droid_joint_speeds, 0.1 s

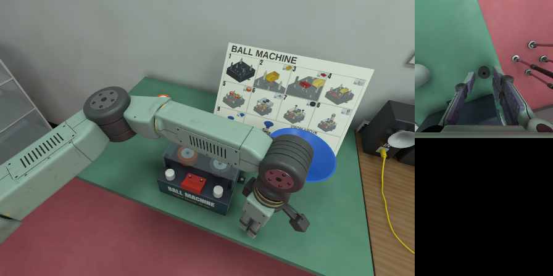R joints 37 99 84 87 81 97 12, 309 -552 45, 0 0 -100, -67 74 0, 36. Torso joints 543. Base. Camera 131 -409 556, 66 -7 -75, -8 -100 3

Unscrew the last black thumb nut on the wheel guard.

[-0.20, 0.25, -0.27, 0.11, -0.26, 0.24, 1.09, 0.70, 0.001, 0.000, 0.000, 0.00]
